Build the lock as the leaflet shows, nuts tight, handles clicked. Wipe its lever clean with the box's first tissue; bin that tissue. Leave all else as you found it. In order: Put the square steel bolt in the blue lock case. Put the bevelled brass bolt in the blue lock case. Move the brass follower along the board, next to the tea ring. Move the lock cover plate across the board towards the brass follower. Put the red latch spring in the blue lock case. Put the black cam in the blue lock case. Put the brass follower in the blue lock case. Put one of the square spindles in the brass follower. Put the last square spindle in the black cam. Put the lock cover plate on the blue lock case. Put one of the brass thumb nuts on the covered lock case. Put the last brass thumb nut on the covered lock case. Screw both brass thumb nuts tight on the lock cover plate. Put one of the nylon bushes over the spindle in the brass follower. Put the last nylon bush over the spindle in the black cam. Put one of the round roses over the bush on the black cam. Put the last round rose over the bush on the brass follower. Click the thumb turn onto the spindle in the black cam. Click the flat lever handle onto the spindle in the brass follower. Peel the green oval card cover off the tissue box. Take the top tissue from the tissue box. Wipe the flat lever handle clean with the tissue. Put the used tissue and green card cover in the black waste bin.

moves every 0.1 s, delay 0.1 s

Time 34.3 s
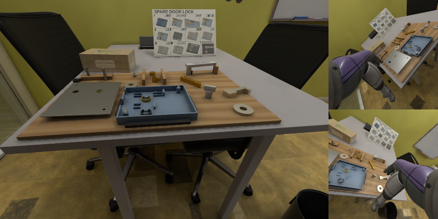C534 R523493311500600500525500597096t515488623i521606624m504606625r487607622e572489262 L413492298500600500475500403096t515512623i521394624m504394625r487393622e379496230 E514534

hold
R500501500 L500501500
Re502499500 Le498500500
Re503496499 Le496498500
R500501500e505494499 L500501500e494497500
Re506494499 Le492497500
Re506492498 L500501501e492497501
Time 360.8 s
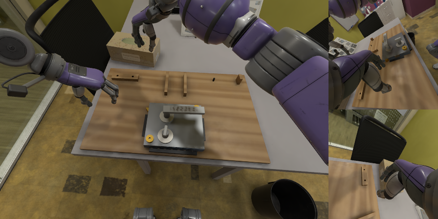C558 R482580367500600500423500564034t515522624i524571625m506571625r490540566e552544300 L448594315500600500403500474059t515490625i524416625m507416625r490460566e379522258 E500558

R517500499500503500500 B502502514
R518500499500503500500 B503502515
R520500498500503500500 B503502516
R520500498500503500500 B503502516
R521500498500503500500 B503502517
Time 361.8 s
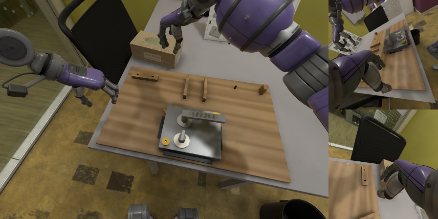C558 R504580364500600500432500573034t515522624i524571625m506571625r490540566e571548294 L448594315500600500403500474059t515490625i524416625m507416625r490460566e380522259 E500558

R526500495500504499500e521498492 B503502521
R525500495500504499500e521497491 B504503520
R525500494500504500500 B504503521
R526500493499504501500 B504503522
R527500492499504500500 B504503522
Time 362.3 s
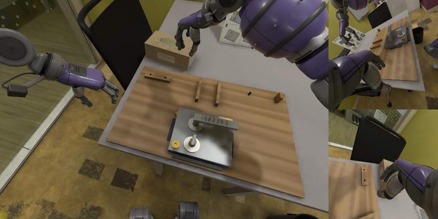C558 R519580361500600500438500578034t515522624i524571625m506571625r490540566e583548289 L448594315500600500403500474059t515490625i524416625m507416625r490460566e380522259 E500558

R527500492500505500500 B504503522
R528500492500505500500 B504503523
R527501491500504500500 B503503523
R527500490500505500500 B504503523
R528500489499505500500 B504503524
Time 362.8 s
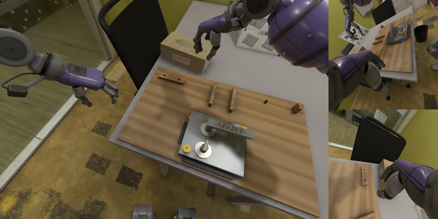C558 R533580356500600500445500583034t515522624i524571625m506571625r490540566e594549281 L448594315500600500403500474059t515490625i524416625m507416625r490460566e380522259 E500558

R528501490499505500500 B504504524
R528500489500505500500 B504504524
R528499487500505500500 B504503524
R528500487500504500500 B504503525
R528501487500505500500e519491479 B504503525
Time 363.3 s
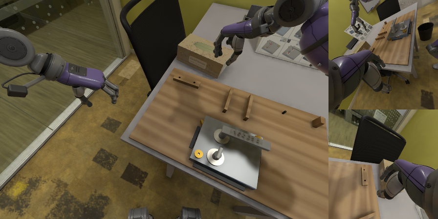C558 R549580350500600500453500588034t515522624i524571625m506571625r490540566e605548270 L448594315500600500403500474059t515490625i524416625m507416625r490460566e380522259 E500558

R527500486499505500500 B504503524
R527499486499505500500 B504503524
R528500485500505500500 B505504525
R527501484500505500500 B505504525
R526500484500505500500 B504503525
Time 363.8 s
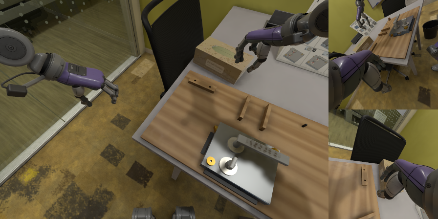C558 R565580342500600500462500593034t515522624i524571625m506571625r490540566e615543258 L448593315500600500403500474059t515490625i524416625m507416625r490460566e380522259 E500558

R525499484500505500500 B504503525
R527500482500505500500 B504503525
R525501482500504500500 B504503524
R524500482499504500500 B504504524
R525500482499505500500 B504504525
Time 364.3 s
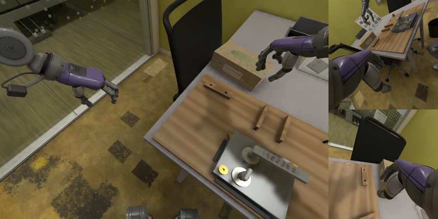C558 R579580332500600500471500596034t515522624i524571625m506571625r490540566e622536243 L448593315500600500403500474059t515490625i524416625m507416625r490460566e380522259 E500558

R524500482500505500500 B504503525
R523500481500505500500 B504503524
R523501481500505500500 B504503523
R522500481500505500500 B504503523
R521500481499504500500 B504503523
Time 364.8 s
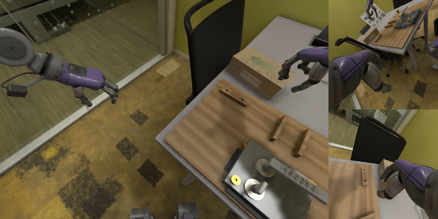C558 R592580322500600500480500598034t515522624i524571625m506571625r490540566e624525229 L448593315500600500403500474059t515490625i524416625m507416625r490460566e380522259 E500558

R521500480499504500500 B504503523
R520500480500504500500 B504503522
R519500480500505500500 B504503522
R518500481500505500500 B504503522
R518500481500504500500 B504503521
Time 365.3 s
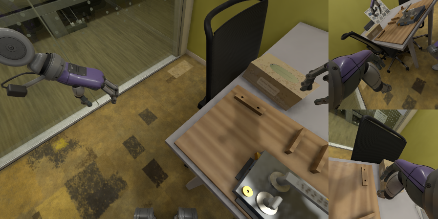C558 R603580311500600500489500599034t515522624i524571625m506571625r490540566e623512217 L448593315500600500403500474059t515490625i524416625m507416625r490460566e380522259 E500558

R518500480500504500500 B504503521
R517500481500504500500 B503503520
R516500481499504500500 B503503520
R515500481499504500500 B503502519
R515500482500504500500 B503502519
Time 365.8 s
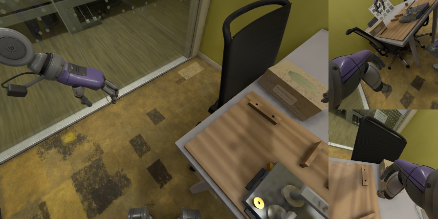C558 R612580300500600500496500600034t515522624i524571625m506571625r490540566e620504208 L448593315500600500403500474059t515490625i524416625m507416625r490460566e380522259 E500558

R514500483500503500500 B503503518
R513500482500503500500 B503503518
R512500483500503500500 B503502517
R512500483500503500500 B503502516
R512500484500504500500 B503502515
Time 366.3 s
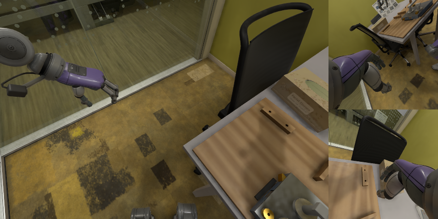C558 R620580291500600500503500600034t515522624i524571625m506571625r490540566e616499200 L448593315500600500403500474059t515490625i524416625m507416625r490460566e380522259 E500558

R510500485500503500500 B503502515
R509500486500503500500 B502502514
R509500486499503500500 B502502514
R509500486500502500500 B502502513
R508500487500502500500 B502501512
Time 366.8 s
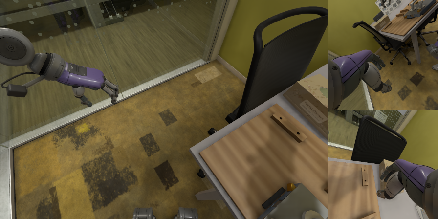C558 R625580282499600500509500600034t515522624i524571625m506571625r490540566e613497194 L448593315500600500403500474059t515490625i524416625m507416625r490460566e379522259 E500558

R507500488500502500500 B502501511
R507500489500502500500 B502501511
R506500490500502500500 B502502510
R505500490500502500500 B502502509
R505500491499502500500 B501501507
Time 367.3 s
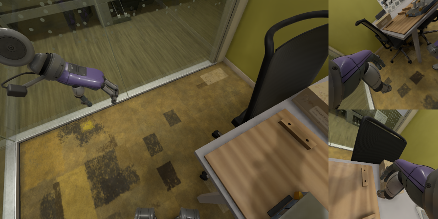C558 R629580276500600500512500599034t515522624i524571625m506571625r490540566e610498189 L448593315500600500403500474059t515490625i524416625m507416625r490460566e379522258 E500558

R505500493 B501500507
R504500493500501500500 B501501506
R503500494 B501501506
R502500495500501500500 B501501505
R503500496 B501500504
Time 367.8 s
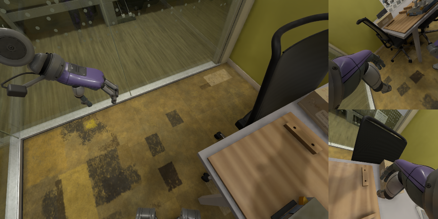C558 R631580272500600500514500599034t515522624i524571625m506571625r490540566e609498186 L448593315500600500403500474059t515490625i524416625m507416625r490460566e379522258 E500558

R502500497500501500500 B500500503
R501500498
R500500498
hold
hold
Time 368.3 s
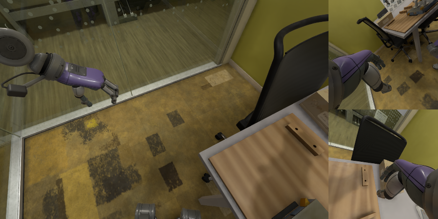C558 R632580271500600500516500599034t515522624i524571625m506571625r490540566e608498185 L448593315500600500403500474059t515490625i524416625m507416625r490460566e379522258 E500558

hold
E490498
E467492
E435482
E402473
E377466
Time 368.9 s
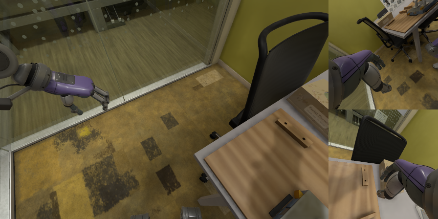C556 R626581286500600500504500600034t515522624i524571625m506571625r490540566e613499198 L438594308500600500407500463059t515490625i524416625m507416625r490460566e377522243 E493556

E364463
E364462
E378466
E406474
E442484
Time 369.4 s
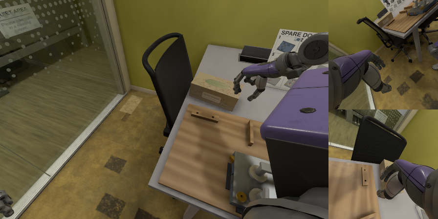C545 R561585352500600500439500579034t515522624i524571625m506571625r490540566e607503276 L403598250500600500452500412059t515490625i524416625m507416625r490460566e396526160 E454545

hold
hold
hold
hold
hold
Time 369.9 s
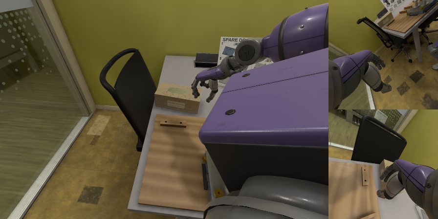C542 R535586362500600500424500566034t515522624i524571625m506571625r490540566e595504296 L400599229500600500471500404059t515490625i524416625m507416625r490460566e412528141 E442542

hold
R498501506500498500500
R495502513500495500500
R491504525500490500500
R487505536500486500500
R484506543500484500500
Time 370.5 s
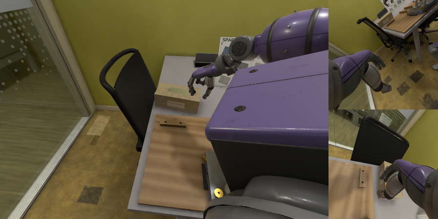C542 R532587370500600499418500557034t515522624i524571625m506571625r490540566e595510302 L400599229500600500471500404059t515490625i524416625m507416625r490460566e412528141 E442542

R482507546501483500500
R481507549501481500500
R483507547501482500500
R484507544501484500500
R486507539501486499500
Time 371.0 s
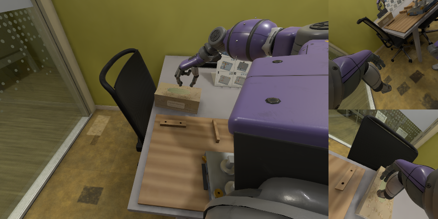C542 R522591395499600499403499526034t515522624i524571625m506571625r490540566e579527325 L400599229500600500471500404059t515490625i524416625m507416625r490460566e412528141 E442542

R489510533501488499500
R491518527501490499500
R495522518501494499500
R498520508
R501513503
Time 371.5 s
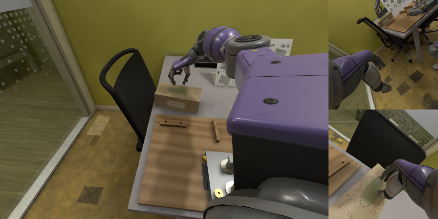C542 R516599409500600499400500507034t515522624i524571625m506571625r490540566e550538340 L400599229500600500471500404059t515490625i524416625m507416625r490460566e412528141 E442542

R502506501
hold
hold
hold
R501500500
hold
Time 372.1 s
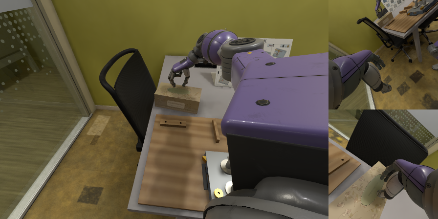C542 R517601409500600500400500508034t515522624i524571625m506571625r490540566e548540340 L400599229500600500471500404059t515490625i524416625m507416625r490460566e412528141 E442542

hold
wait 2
R500505500
R500510500
R500512500
R500512500500499500500
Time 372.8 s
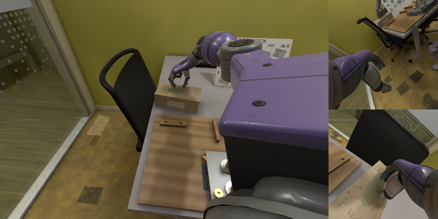C542 R517604409500600500400500508034t515522624i524571625m506571625r490540566e547541340 L400599229500600500471500404059t515490625i524416625m507416625r490460566e412528141 E442542

R500511500
R500510500
R501508500500500500500
R500509500
R500509500t500500501i500501500
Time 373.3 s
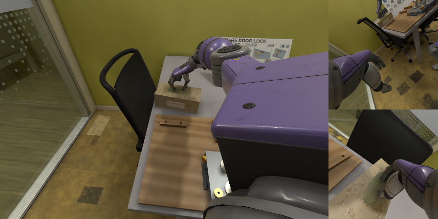C542 R517608410499600500400499507034t515522624i524571625m506571625r490540566e541545341 L400599229500600500471500404059t515490625i524416625m507416625r490460566e412528141 E442542

hold
hold
hold
R501497501
R500492500500501500500t499499500
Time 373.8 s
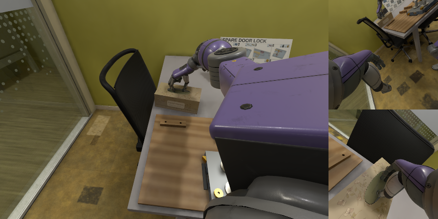C542 R517609410500600500400500507033t515523625i523571625m506572625r490540566e540546341 L400599229500600500471500404059t515490625i524416625m507416625r490460566e412528141 E442542

R498492498500507500500
R497493496500512500500
R496496495500516500500
R494499494500522500500
R494500493500523500500
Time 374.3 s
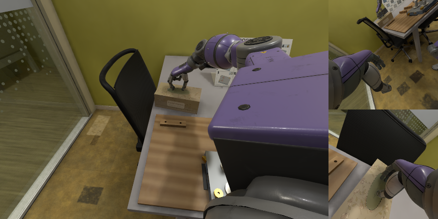C542 R515606408501600500404501528035t515522625i523572625m506572625r490540566e556538338 L400599229500600500471500404059t515490625i524416625m507416625r490460566e412528141 E442542

R494500493500519501500
R494502495500514501500
R497506497500507501500
R499509499
R500509500t501500500
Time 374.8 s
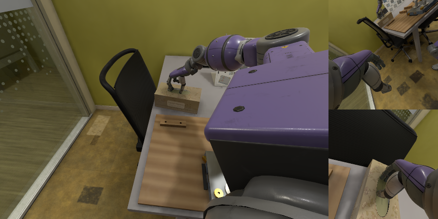C542 R513608405499600500415500552035t515522625i523572625m506572625r490540566e566533334 L400599229500600500471500404059t515490625i524416625m507416625r490460566e412528141 E442542

R500509500
Rt501501499
R500503500500500500500
R500502500
Rt501502500
Ri500499500
Rt501507499i500496499m500497499r500500499
R500500500t501513498i499494499m500494499r500500497
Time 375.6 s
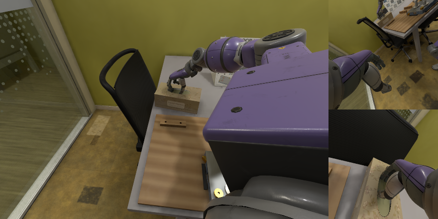C542 R513610405499600500415500552035t515522624i524571625m506572625r490540566e565534334 L400599229500600500471500404059t515490625i524416625m507416625r490460566e412528141 E442542

R500495500i499494499
R503491499500497500500t500505499r500500497
R510491497500492500500t500499500r500500497
R514494496500489500500t499489502i501506501m500506501r500500503
R514498496500489500500m500506501
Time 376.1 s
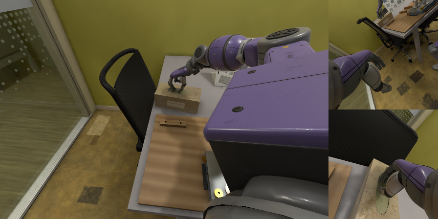C542 R515607405500600500412500547018t516532622i523565624m506566624r490540562e567533333 L400599229500600500471500404059t515490625i524416625m507416625r490460566e412528141 E442542

R509501498500493500500r500500504
hold
hold
R500500500
R501501499500499500500
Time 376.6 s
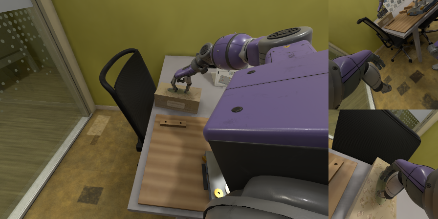C542 R519606404500600500407500538034t515522624i524571625m506571625r490540566e567533333 L400599229500600500471500404059t515490625i524416625m507416625r490460566e412528141 E442542

R502503499500498500500
R502505499
R500507500
R500508500
R500506500t501500500
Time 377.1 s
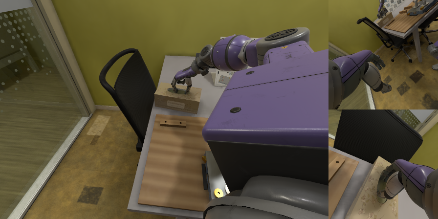C542 R519609403500600500407500536035t514522624i524571625m506571625r490540566e566533333 L400599229500600500471500404059t515490625i524416625m507416625r490460566e412528141 E442542

hold
Rt501501500
R499503500
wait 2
Rt502501500
hold
Rt502502500
R500499499
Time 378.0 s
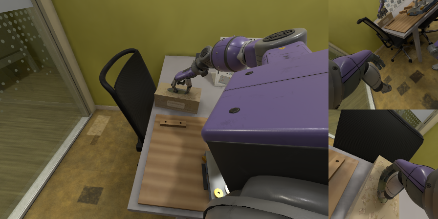C542 R519610404500600500407500536035t514522624i524571625m506571625r490540566e566534334 L400599229500600500471500404059t515490625i524416625m507416625r490460566e412528141 E442542

R500494499
R501491500500497500500
R505491501500489500500
R508495501500483500500t500499500
R509498502500482500500t499499500
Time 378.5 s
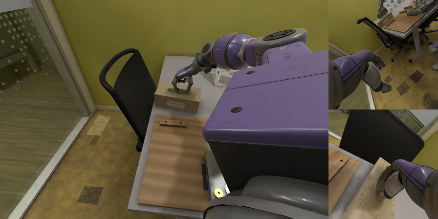C542 R521606404500600500403500526033t516523624i524571625m506572625r490540566e565534334 L400599229500600500471500404059t515490625i524416625m507416625r490460566e412528141 E442542

R507502501500485500500
R503506500500492500500
R501509500
R501509500
R500508500
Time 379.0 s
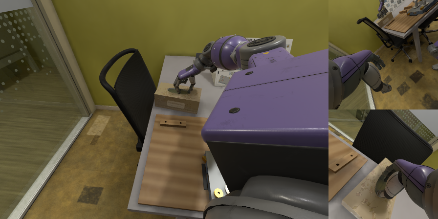C542 R523608404500600500400500508034t515523624i524571625m506572625r490540566e559538337 L400599229500600500471500404059t515490625i524416625m507416625r490460566e412528141 E442542

R500504500
hold
Rt500498500
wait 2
R501496500t500497501
R500490500
R492489502500502502500t500497501
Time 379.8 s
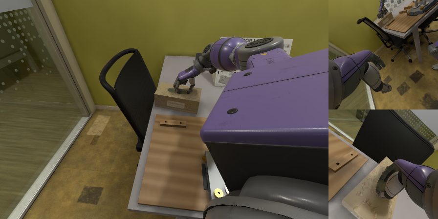C542 R523609404500600500400500508033t515523624i524571625m506571625r490540566e558539337 L400599229500600500471500404059t515490625i524416625m507416625r490460566e412528141 E442542

R482491504501505505500t500497500i500503500m500503500
R477494505501506506500t500493499i500509500m500508500
R477497505501507506500t500488499i500513500m500513500
R476498505501507507500t500489500i500511500m500511500
R476497505501507507500m500507500
